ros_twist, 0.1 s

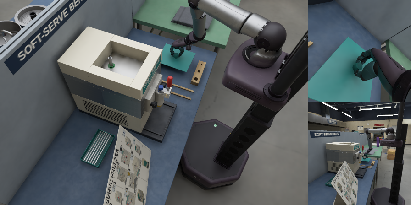R 524 -180 84, 0 0 -100, 98 18 0, 20, tips 15 29 124, 24 64 125, 6 63 126, -10 41 58, -21 40 52. Base. Camera 68 858 1188, 28 -48 -83, -83 -55 4

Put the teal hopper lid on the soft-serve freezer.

twist: {linear: {x: 0.053, y: 0.064, z: 0.251}, angular: {x: -0.01, y: -0.01, z: -0.06}}
gripper: {position: 0.005}
thumb: {thumb_x: 0.000, thumb_y: 0.000, thumb_z: 0.000}
index: {index_x: 0.000, index_y: 0.000, index_z: 0.000}
middle: {middle_x: 0.000, middle_y: 0.000, middle_z: 0.000}
ring: {ring_x: 0.001, ring_y: 0.011, ring_z: -0.011}
little: {little_x: 0.000, little_y: 0.000, little_z: 0.000}
cmd_vel: {linear: {x: 0.000, y: 0.000}, angular: {z: 0.00}}
